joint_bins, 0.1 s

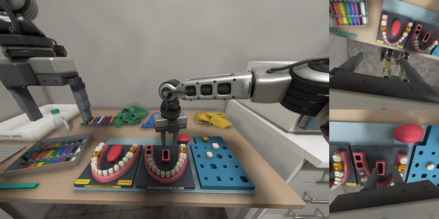R joints 112 12 -110 83 -66 79 50, 463 -13 93, 0 1 -100, 25 -97 -1, 36. L joints 139 54 -103 106 -55 108 -126, 352 244 273, 0 0 -100, 0 -100 0, 110. Torso joints 228. Base. Camera 132 1 395, 90 1 -43, 1 -100 0

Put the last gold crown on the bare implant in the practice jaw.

127 137 126 126 126 129 119 82 128 128 128 128 128 128 128 255 128 128 128 128
